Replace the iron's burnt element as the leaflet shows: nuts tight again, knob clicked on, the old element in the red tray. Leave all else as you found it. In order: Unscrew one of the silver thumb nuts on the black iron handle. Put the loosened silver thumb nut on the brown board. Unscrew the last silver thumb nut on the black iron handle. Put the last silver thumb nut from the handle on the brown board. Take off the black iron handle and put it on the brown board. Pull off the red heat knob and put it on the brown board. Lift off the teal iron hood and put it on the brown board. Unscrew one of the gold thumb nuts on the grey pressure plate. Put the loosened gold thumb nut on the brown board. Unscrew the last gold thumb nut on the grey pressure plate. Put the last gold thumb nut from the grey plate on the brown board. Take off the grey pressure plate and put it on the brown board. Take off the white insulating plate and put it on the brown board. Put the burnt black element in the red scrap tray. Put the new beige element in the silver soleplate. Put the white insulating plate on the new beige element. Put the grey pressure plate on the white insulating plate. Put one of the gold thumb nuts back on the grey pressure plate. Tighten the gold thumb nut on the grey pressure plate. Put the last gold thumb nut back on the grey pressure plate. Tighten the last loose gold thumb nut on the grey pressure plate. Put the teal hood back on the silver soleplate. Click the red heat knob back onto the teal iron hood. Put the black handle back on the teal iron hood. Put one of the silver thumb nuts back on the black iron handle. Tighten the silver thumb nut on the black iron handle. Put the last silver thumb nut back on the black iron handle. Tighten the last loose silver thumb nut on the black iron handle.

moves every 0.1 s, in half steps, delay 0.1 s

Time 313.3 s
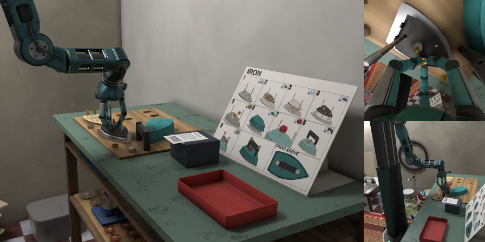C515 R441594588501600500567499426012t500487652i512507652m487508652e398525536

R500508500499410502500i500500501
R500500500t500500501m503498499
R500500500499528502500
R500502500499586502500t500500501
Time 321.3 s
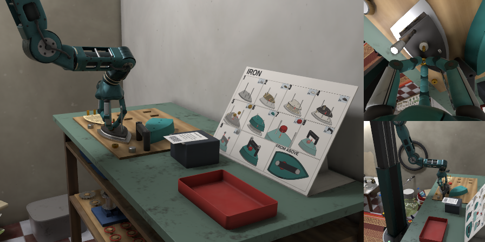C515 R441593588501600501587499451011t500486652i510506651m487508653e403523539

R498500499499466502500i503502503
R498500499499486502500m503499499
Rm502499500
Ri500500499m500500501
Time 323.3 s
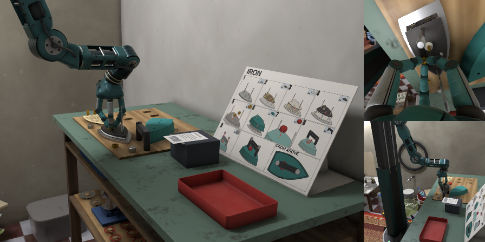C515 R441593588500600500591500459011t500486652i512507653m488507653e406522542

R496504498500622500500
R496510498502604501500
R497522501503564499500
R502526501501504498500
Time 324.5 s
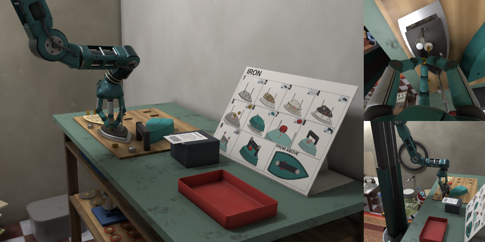C515 R441593588500600500591500458012t500486652i512507653m488507653e406522542

R495506498500622500500i499500500
R496512498502602501500
R498522499503566499500
R500526500501504498500m500500499
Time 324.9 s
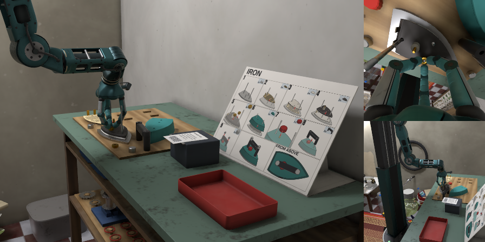C515 R441593588500600500537500407011t500486652i512507652m488507654e396525534

R498524499498436499500
R500524500497390501500i501501501m501499499
R500524500499374502500
R498516499499392502500t500501500
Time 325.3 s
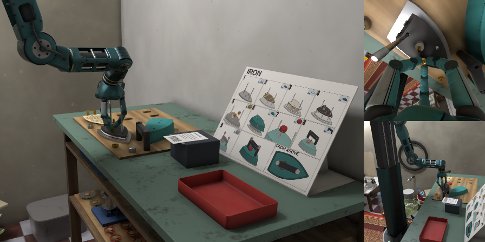C515 R441593588501600500575499433011t500486652i511506651m487508652e400524537

R496504498498430504500i503501502
R498500499498492504500m502499499
R500502500499560502500i502501502m502499500
R499504497498606499500i500500501
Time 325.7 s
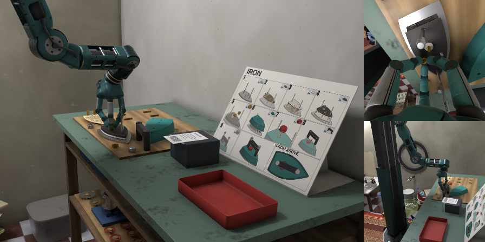C515 R441593588500600500591500458011t500487652i513507653m488507652e406522542

R497504497500622500500i499500500
R496510498500604500500i499499499
R499522502503566499500m499500500
R501526503501504498500
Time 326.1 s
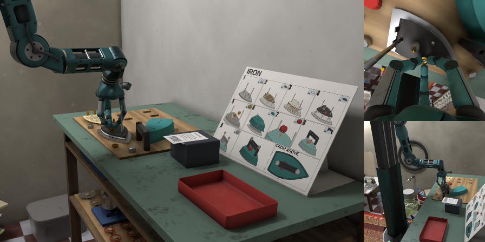C515 R441593588500600500537500407010t500487652i512507653m489507652e396525534

R500524500500436500500t500499500
R500524500498390499500
R500524500498374499500
R500516500499392502500
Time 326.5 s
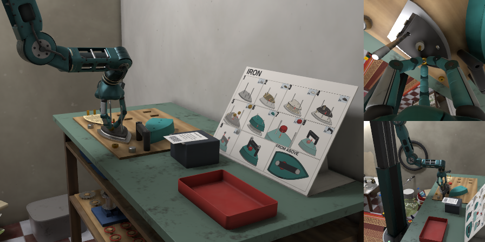C515 R441593588501600500574499433011t500487652i512507652m488507651e400524537

R500506500498430504500m500500502
R500502500499492502500t500498502
R500502500500560500500
R498504499500606500500t500500501
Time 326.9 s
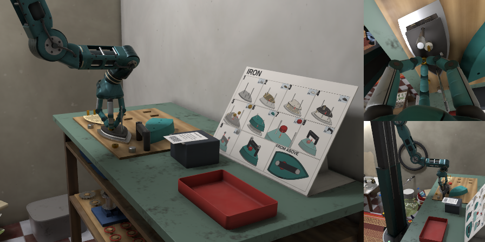C515 R441592588501600500587499450012t500485653i512507653m488507653e404523540

R496504498500622500500t500501499
R498510499502604501500
R500522500502564501500m500500499
R500526500500504500500
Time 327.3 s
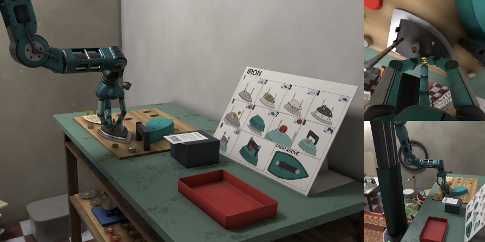C515 R441593588500600500537500407011t500486652i512507652m488507653e396525534

R498524499498436499500
R500524500500390500500
R500522500499374502500
R498516499499392502500
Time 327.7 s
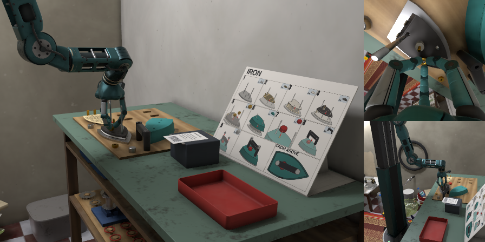C515 R441593588501600501575500433011t500486652i511506651m487507652e400524537

R498506499499430502500i502501502m502499500
R498500499499466502500
R498500499499486502500t500500501i502501502m502499500
hold
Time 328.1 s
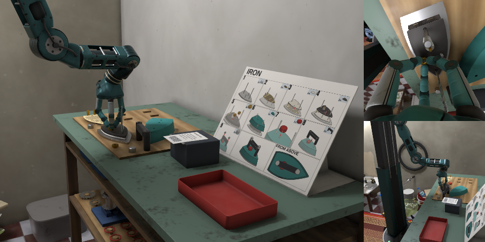C515 R441593588500600501596500470011t500486652i512507653m488507652e406522543

Ri499500500
R500506500m499500500
R502506501500526500500t500500499i499499499
R502508501500574500500
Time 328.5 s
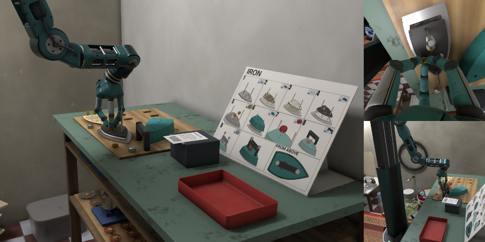C515 R441592588500600500596500470011t500486653i512507653m489507652e407522543

R498506499500610500500
R496506498500624500500
R496510498500604500500
R498522499502566501500
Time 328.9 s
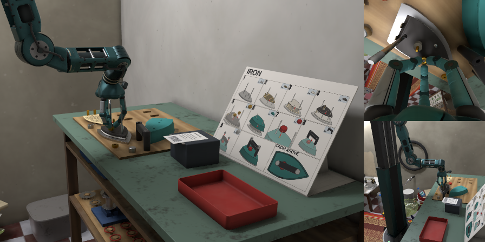C515 R441592588500600499549500413011t500486652i512507653m488507652e398525536

R502526501501504498500
R498526499500436500500
R500524500500390500500
R500524500499374502500
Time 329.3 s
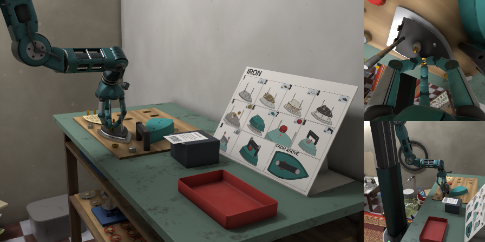C515 R441593588501600500559500419011t500486652i511507651m488507652e397525535

R500518500499394502500i501501502
R500506500499432502500m501500502
R500502500499492502500t500501501
R500502500499560502500
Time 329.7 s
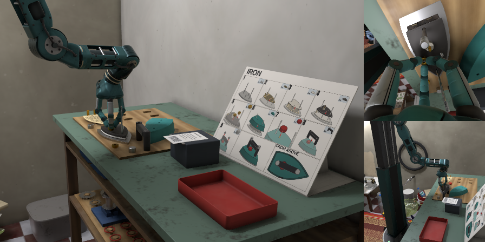C515 R441593588501600500594500467011t500486652i512507653m488507653e406522542

R499504497500606500500
R497506497500622500500
R496512498502604501500t500499499i500500499
R499522502503566499500m500500499
